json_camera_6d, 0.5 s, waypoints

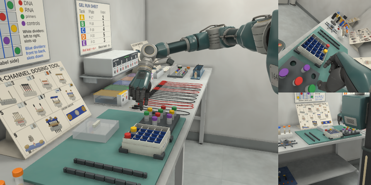R 19 51 979, 1 96 29, -35 27 -90, 26, tips 15 18 124, 15 75 125, 6 44 74, -10 40 65, -21 39 59. Camera 439, -2 -96 -28
{"arm": {"position": [0.019, 0.051, 0.979], "rotation": [0.937, 0.091, -0.338, -0.350, 0.272, -0.897], "gripper": 0.026, "thumb": [0.015, 0.018, 0.124], "index": [0.015, 0.075, 0.125], "middle": [0.006, 0.044, 0.074], "ring": [-0.010, 0.040, 0.065], "little": [-0.021, 0.039, 0.059]}}

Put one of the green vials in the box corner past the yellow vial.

{"arm": {"position": [0.031, 0.057, 1.020], "rotation": [0.938, 0.096, -0.334, -0.347, 0.294, -0.891], "gripper": 0.026, "thumb": [0.015, 0.019, 0.124], "index": [0.015, 0.075, 0.125], "middle": [0.006, 0.044, 0.074], "ring": [-0.010, 0.040, 0.066], "little": [-0.022, 0.040, 0.059]}}
